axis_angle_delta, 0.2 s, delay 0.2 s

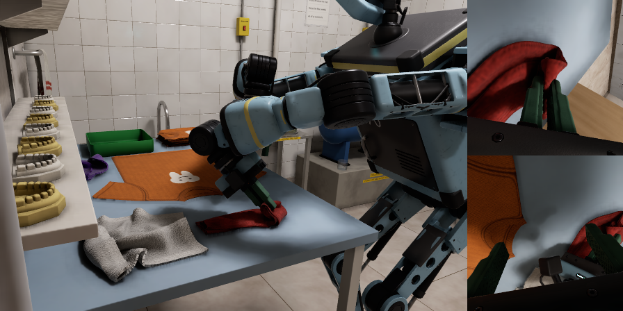R 504 -33 888, 19 16 -97, -66 75 -1, 90. L 511 128 795, -56 44 -70, -55 43 72, 7. Base. Camera 828 797 1129, -31 -91 -28, -95 32 3

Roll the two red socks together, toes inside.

right position: 0.0 0.0 0.0
left position: 0.5 -0.4 -0.5; rotation: 0.70 0.69 0.19 4.2; gripper: 0.7
